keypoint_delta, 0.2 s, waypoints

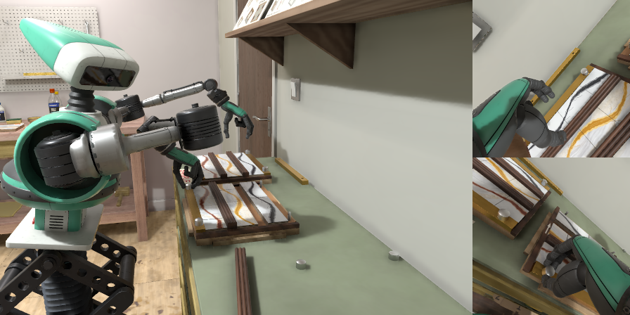R -162 391 1170, 2 100 1, 98 -2 21, 14, tips 16 31 124, 24 60 125, 6 61 125, -10 42 56, -22 42 51. L 0 292 1477, -1 100 1, -99 -1 11, 64, tips 15 -8 124, 24 -87 125, 6 -87 125, -10 -40 66, -21 -39 60. Base. Camera 463, 0 25 97, 100 2 0

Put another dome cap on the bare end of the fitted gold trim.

R500501500514499503487500497t501502499i500498500m500498499r500500500l500500500 L500500500496500501505500500t500500500i500501500m500500500r500500500l500500500 B500500500
